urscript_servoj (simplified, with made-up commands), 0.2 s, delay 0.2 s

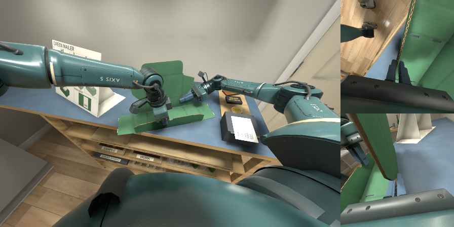R joints 67 59 -84 68 -21 68 -100, 524 -263 48, 13 93 -34, 99 -14 -2, 3. L joints 109 -5 -115 85 -67 57 -18, 410 -125 55, 3 -18 -98, 99 -15 5, 9. Torso joints 406. Base. Head -22 46. Camera 103 -30 431, 65 -26 -72, -37 -93 0
right: servoj([1.1720, 1.0322, -1.4741, 1.1946, -0.3601, 1.1924, -1.7478])
right: rq_move(249)
left: servoj([1.9045, -0.0832, -2.0025, 1.4856, -1.1625, 0.9866, -0.3195])
left: rq_move(235)
set_torso([0.406])
set_base([0.000, 0.000, 0.0000])
set_head([-0.3803, 0.8007])

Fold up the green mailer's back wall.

right: servoj([1.1646, 1.0307, -1.4710, 1.1959, -0.3551, 1.1876, -1.7604])
right: rq_move(255)
left: servoj([1.9059, -0.0879, -2.0154, 1.4634, -1.2004, 0.9605, -0.3250])
left: rq_move(185)
set_head([-0.3778, 0.7993])
